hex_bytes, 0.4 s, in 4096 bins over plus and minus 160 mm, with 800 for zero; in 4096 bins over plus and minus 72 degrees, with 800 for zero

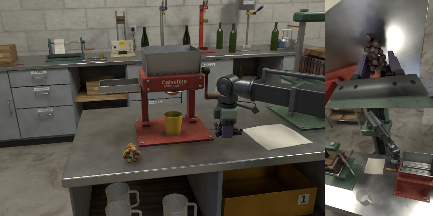R 229 461 1010, 0 100 -1, -3 -1 -100, 45. Base. Camera 515, -1 34 94, 100 3 0

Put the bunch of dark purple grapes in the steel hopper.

7FD8035FF8008008008AE800800800
